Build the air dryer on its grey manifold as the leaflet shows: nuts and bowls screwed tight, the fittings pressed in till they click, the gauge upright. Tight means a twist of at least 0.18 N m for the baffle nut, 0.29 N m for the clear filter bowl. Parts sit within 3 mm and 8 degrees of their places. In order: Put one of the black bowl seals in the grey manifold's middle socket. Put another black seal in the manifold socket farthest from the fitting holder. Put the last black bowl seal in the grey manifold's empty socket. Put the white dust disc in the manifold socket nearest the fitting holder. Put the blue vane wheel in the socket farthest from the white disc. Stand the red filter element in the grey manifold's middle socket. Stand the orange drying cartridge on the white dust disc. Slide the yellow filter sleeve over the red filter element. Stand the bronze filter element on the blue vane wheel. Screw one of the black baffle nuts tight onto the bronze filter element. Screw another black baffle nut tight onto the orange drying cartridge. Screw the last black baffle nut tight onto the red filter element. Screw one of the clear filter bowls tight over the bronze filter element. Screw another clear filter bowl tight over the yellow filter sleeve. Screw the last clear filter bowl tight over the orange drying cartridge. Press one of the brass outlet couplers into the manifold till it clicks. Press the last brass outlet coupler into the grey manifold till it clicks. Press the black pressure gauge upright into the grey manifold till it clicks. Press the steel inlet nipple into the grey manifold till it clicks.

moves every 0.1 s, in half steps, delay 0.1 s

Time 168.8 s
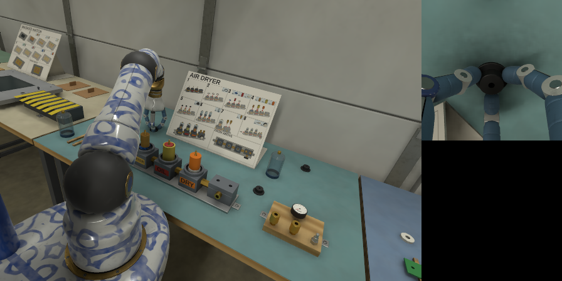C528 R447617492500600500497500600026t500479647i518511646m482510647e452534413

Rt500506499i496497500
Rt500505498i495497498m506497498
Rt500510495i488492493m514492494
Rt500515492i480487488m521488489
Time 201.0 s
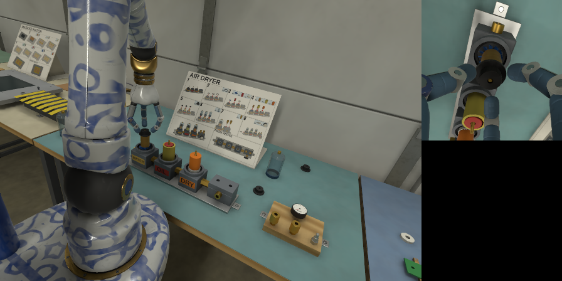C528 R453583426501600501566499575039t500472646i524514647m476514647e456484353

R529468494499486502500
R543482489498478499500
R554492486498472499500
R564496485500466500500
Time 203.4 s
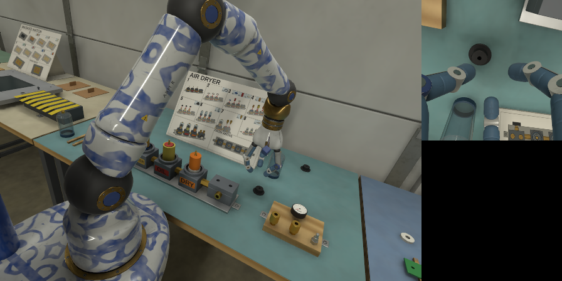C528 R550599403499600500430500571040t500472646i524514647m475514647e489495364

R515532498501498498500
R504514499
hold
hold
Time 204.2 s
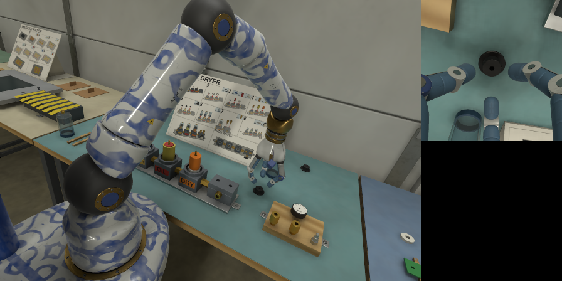C528 R553609402500600500428500569040t500472646i524514647m475514647e495499366

R500548500
R501528498
hold
hold
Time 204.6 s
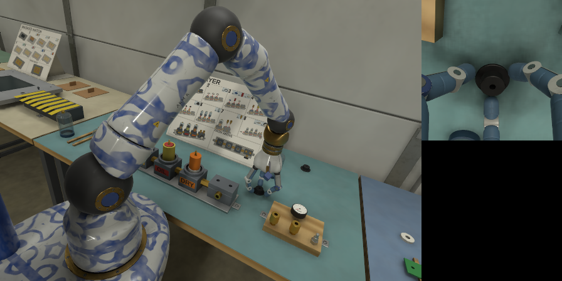C528 R553617402500600500428500569040t500472646i524514647m475514647e499503369

hold
Rt500504501i495497500m505498500
hold
Rt500504501i495497500m505498500
Rt500506500i495497500m505497500
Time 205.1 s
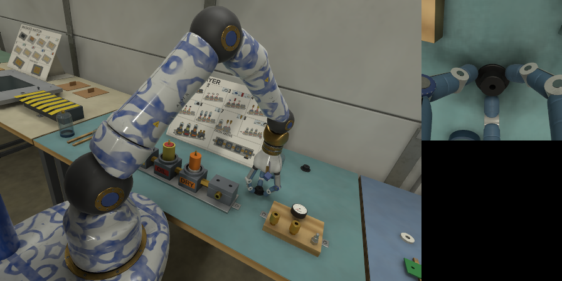C528 R553617402500600500428500569033t500475647i521512647m479512647e499503369

Rt500506500i495497500m505497500
Rt500507499i499499499m501499499
Rt500505498i493496497m506496497
Rt500508496i489493495m511494495
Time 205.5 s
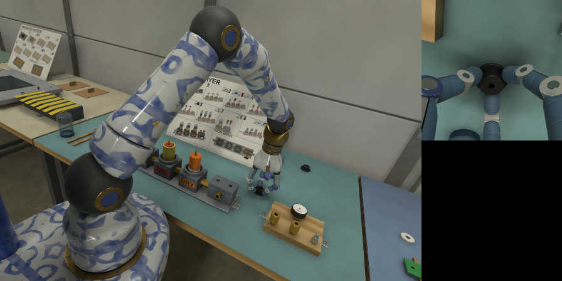C528 R553617402500600500428500569024t500481647i518510647m482511647e499503369

Rt500508496i488493495m512493495
Rt500509496i487493494
R500502500t500509496i486492493m514492494
Rt500510496i485492493m515492493
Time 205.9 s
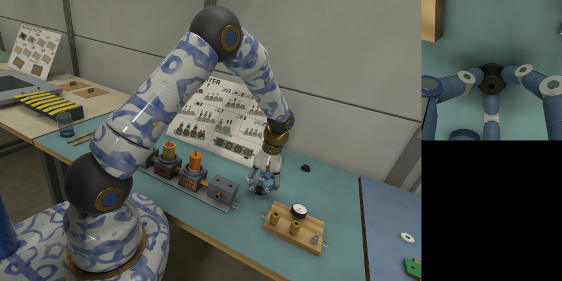C528 R553617402500600500428500569023t500482646i518510647m482510647e499503369

Rt500511495i484491492m516491492
R500494500i483491491m517491491
R498478499t500512494i482490490m518490490
R490458499500496500500t500513494i480489489m519489490
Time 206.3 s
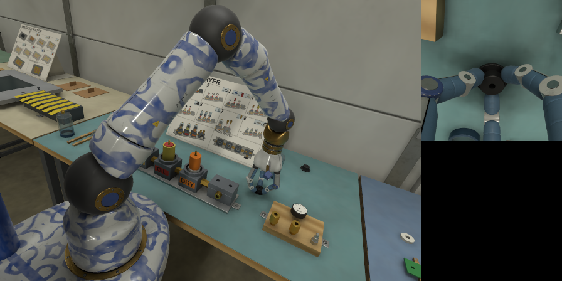C528 R553616402500600500428500569023t500483646i518510647m482510647e499503369

R475446499500488500500t500514494m520488489
R458442501500480500500t500514493i478488488m521488488
R439442502500472500500t500515493i477487487m522487487
R427442500500468500500
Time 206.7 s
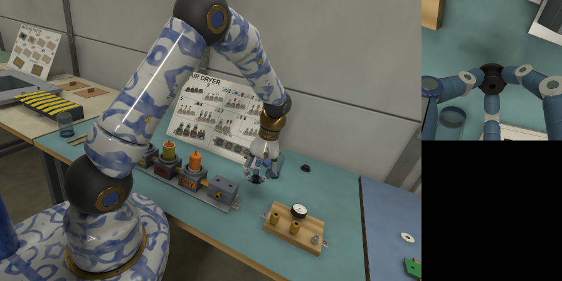C528 R546604402501600501421500561022t500483646i518510647m482510647e492496364

R421444501499468502500
R419446500499468502500
R417446500499468502500
R415448499498468501500
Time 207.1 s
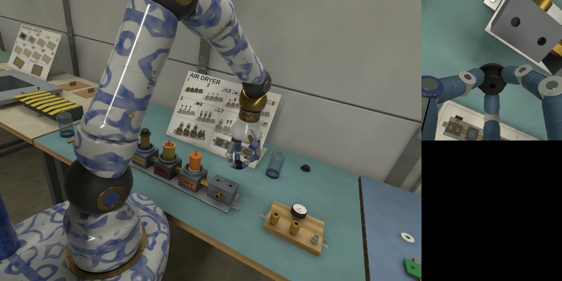C528 R529591402501600501408501539022t500483646i518510648m482510647e478488355

R413450500498466501500
R415454501499466502500
R417458500499466502500
R425468502499470502500
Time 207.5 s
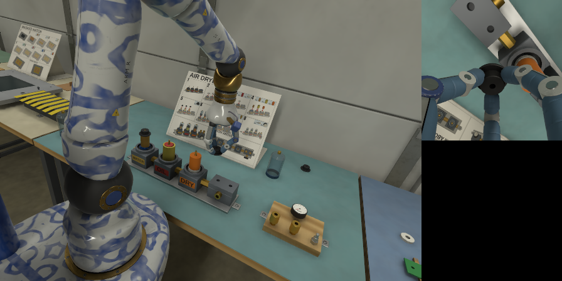C528 R510581402501600501401501515022t500483646i517510648m482510647e464483345

R439482502499474502500
R456500500499482504500
R473516501499492502500
R487520503
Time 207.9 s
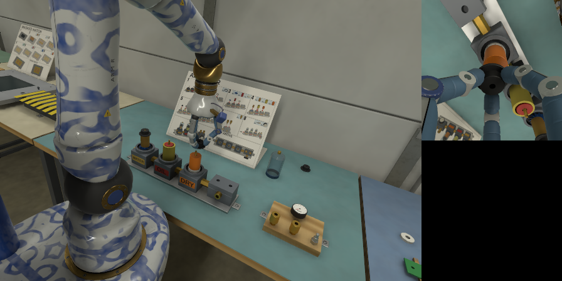C528 R498578401501600501400501498022t500483646i517510648m482510647e457482339

hold
R498502499499500502500
hold
hold
